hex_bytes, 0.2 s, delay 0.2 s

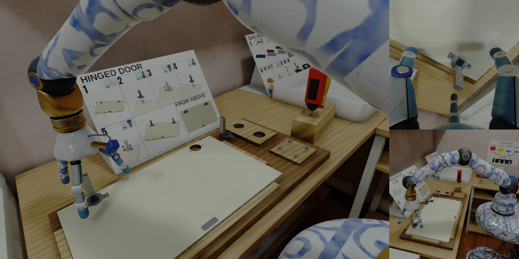R -264 342 404, -1 100 -2, -76 -2 -65, 142, tips 0 -83 147, 70 41 147, -70 41 147. Base. Camera 416, -4 48 88, 100 9 0

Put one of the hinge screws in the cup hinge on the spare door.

81A7E668A8008008003068008307F77B97D67F98467DD7F8800800800
